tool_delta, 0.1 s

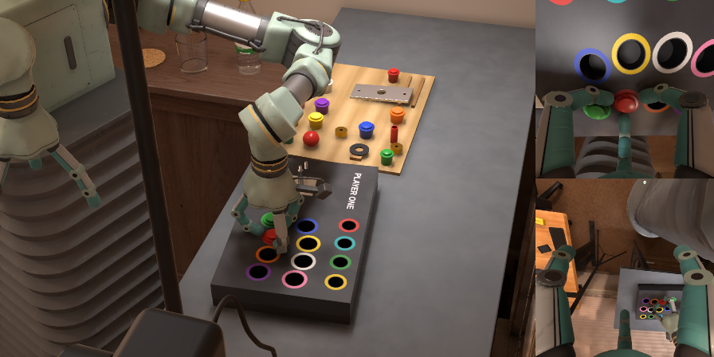R -365 748 943, 0 100 0, 67 0 74, 142, tips 0 -82 147, 71 41 147, -71 41 147. L -34 967 1077, 0 100 0, 27 0 -96, 37, tips 0 30 133, 21 -12 132, -21 -12 132. Base. Camera 1022, -3 61 79, 100 5 0

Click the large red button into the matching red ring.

R500500500500500500500 L501501490500500500492t500498500i496503500m504503500 B500500500
